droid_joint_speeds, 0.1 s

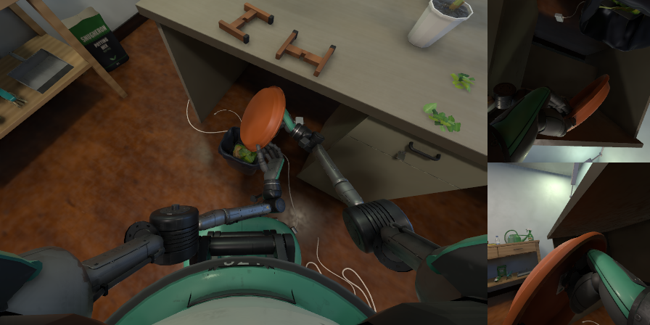R joints 32 14 -16 54 135 -54 -80, 590 -78 553, 18 91 -37, 80 8 59, 0, tips 21 44 81, 19 39 120, 7 44 75, -10 40 66, -22 39 60. L joints 38 -11 -91 43 -76 -81 -1, 477 -74 532, 79 48 38, -61 65 45, 0, tips 16 -40 124, 21 -52 126, 6 -52 125, -11 -58 120, -27 -54 108. Torso joints 99. Base. Head -1 51. Camera 211 -2 1092, 34 -2 -94, -2 -100 1

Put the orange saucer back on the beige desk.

[0.07, -0.05, -0.22, 0.04, -0.02, 0.23, -0.08, 1.00, 0.000, 0.000, 0.000, 0.000, 0.000, 0.000, 0.000, 0.000, 0.000, 0.000, 0.000, 0.000, 0.000, 0.000, 0.000, 0.00, 0.46, 0.09, 0.72, 0.06, 0.04, 0.25, 1.00, 0.000, 0.000, 0.000, 0.000, 0.000, 0.000, 0.000, 0.000, 0.000, 0.000, 0.000, 0.000, 0.000, 0.000, 0.000, 0.003, 0.000, 0.000, 0.00, 0.00, 0.00]
